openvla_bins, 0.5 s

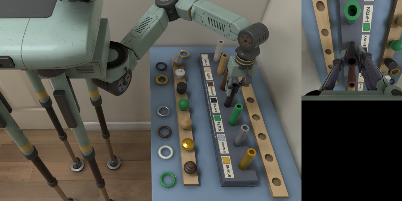R 315 -44 1002, 0 62 78, -100 1 -1, 26. Base. Camera 901, 0 -62 -78

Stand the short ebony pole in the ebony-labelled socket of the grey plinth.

128 134 136 128 128 128 35 128 128 128
